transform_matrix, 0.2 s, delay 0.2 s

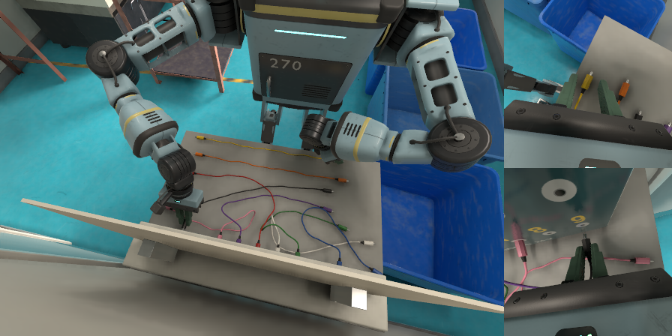R 566 -270 74, 47 -1 -88, -2 -100 0, 12. L 234 179 46, -15 56 -82, 97 24 -1, 36. Base. Camera 675 -15 765, -42 -12 -90, -21 98 -3
right matrix: 0.884 -0.017 0.467 0.566 -0.015 -1.000 -0.008 -0.270 0.467 0.001 -0.884 0.074; gripper: 0.012
left matrix: -0.188 0.971 -0.149 0.234 0.794 0.239 0.559 0.179 0.578 -0.013 -0.816 0.046; gripper: 0.036
base: 0.000 0.000 0.000

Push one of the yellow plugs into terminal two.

right matrix: 0.881 -0.016 0.473 0.582 -0.014 -1.000 -0.008 -0.270 0.473 0.001 -0.881 0.074; gripper: 0.000
left matrix: -0.198 0.968 -0.155 0.236 0.792 0.252 0.556 0.178 0.577 -0.012 -0.816 0.017
